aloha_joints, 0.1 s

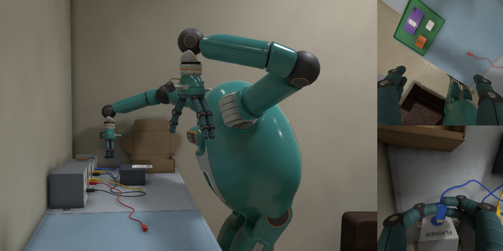R joints 85 88 -86 63 116 -72 -105, 497 -554 832, -1 14 -99, -9 99 14, 8, tips 0 -12 128, 12 12 129, -12 15 131. L joints 97 135 -60 120 -59 100 -46, 265 471 1091, 0 0 -100, 50 -87 0, 126, tips 0 75 145, 12 -74 147, -12 -74 147. Torso joints 429. Base. Camera 454 1600 1224, -16 -98 -10, -99 16 1
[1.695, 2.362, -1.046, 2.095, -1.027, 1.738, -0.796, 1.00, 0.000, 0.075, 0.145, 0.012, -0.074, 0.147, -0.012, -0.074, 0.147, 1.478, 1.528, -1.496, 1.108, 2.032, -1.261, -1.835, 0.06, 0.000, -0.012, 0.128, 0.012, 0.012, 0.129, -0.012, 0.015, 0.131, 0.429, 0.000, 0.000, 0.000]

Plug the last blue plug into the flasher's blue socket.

[1.695, 2.363, -1.046, 2.095, -1.027, 1.738, -0.797, 1.00, 0.000, 0.075, 0.145, 0.012, -0.074, 0.147, -0.012, -0.074, 0.147, 1.436, 1.460, -1.488, 1.032, 2.032, -1.231, -1.867, 0.00, 0.000, 0.008, 0.112, 0.012, -0.007, 0.118, -0.012, -0.007, 0.118, 0.429, 0.000, 0.000, 0.000]
